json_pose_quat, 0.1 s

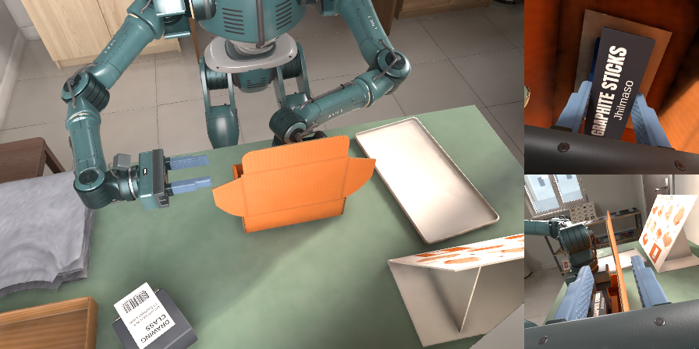R 558 -188 1001, 1 100 0, 100 -1 0, 44. L 475 -2 792, 0 0 -100, 100 1 0, 44. Base. Camera 1078 -139 1617, -62 8 -78, 18 98 -5
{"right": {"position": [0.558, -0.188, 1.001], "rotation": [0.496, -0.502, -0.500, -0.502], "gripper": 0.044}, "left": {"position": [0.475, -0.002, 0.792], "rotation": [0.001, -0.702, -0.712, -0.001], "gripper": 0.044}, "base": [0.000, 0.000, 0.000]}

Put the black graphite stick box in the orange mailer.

{"left": {"position": [0.475, -0.002, 0.782], "rotation": [0.000, -0.702, -0.712, -0.001], "gripper": 0.055}}
